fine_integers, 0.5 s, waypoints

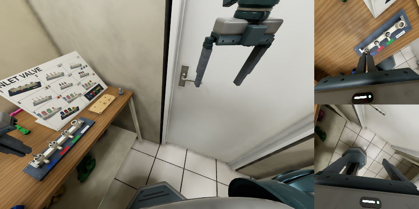R 391 -267 316, 0 0 -100, -12 -99 0, 128. L 364 449 110, 0 0 -100, 50 -87 0, 6. Base. Camera 132 -13 514, 69 -12 -72, -18 -98 0
39124,-26701,31552,31321,-1898,35,12800,36428,44924,11024,30347,8118,-19,612,0,0,0

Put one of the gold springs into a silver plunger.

39144,-26777,31527,31338,-1899,32,12800,36428,44924,9624,30341,8085,31,670,-1,1,-2
